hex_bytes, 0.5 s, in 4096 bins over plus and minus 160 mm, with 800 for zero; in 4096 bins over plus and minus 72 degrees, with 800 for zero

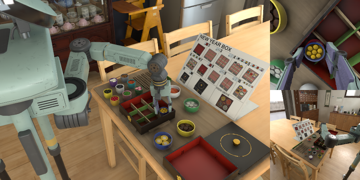R 110 751 846, 13 99 -3, -96 14 24, 50. Base. Camera 1523, -2 60 80, 100 3 0

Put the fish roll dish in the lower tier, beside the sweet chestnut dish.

8018197B58AB80B7FF96B800800800
